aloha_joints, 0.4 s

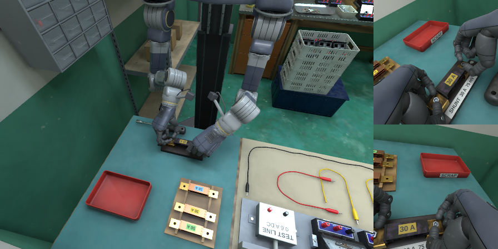R joints 15 14 -50 114 -17 -90 72, 461 -61 39, 20 32 -93, 85 -53 0, 5, tips 18 33 106, 18 62 108, 6 43 73, -10 39 63, -22 40 56. L joints -5 21 -2 100 33 -92 -9, 461 36 40, -20 -32 -93, -84 54 0, 5, tips 18 -33 106, 18 -62 108, 7 -43 73, -10 -40 65, -22 -40 57. Torso joints 522. Base. Camera 847 106 633, -62 -17 -77, -25 97 0
[-0.082, 0.367, -0.029, 1.749, 0.576, -1.605, -0.155, 0.05, 0.018, -0.033, 0.106, 0.018, -0.062, 0.108, 0.007, -0.043, 0.073, -0.010, -0.040, 0.065, -0.022, -0.040, 0.057, 0.268, 0.241, -0.877, 1.994, -0.293, -1.575, 1.252, 0.05, 0.018, 0.033, 0.106, 0.018, 0.062, 0.108, 0.006, 0.043, 0.073, -0.010, 0.039, 0.063, -0.022, 0.040, 0.056, 0.522, 0.000, 0.000, 0.000]

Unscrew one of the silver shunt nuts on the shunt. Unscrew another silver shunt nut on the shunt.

[-0.088, 0.355, -0.030, 1.760, 0.558, -1.589, -0.135, 0.00, 0.017, -0.033, 0.106, 0.018, -0.052, 0.108, 0.007, -0.043, 0.075, -0.010, -0.040, 0.066, -0.021, -0.039, 0.060, 0.268, 0.252, -0.872, 1.988, -0.275, -1.580, 1.242, 0.00, 0.018, 0.033, 0.107, 0.019, 0.053, 0.108, 0.006, 0.043, 0.074, -0.010, 0.040, 0.066, -0.021, 0.040, 0.060, 0.522, 0.000, 0.000, 0.000]
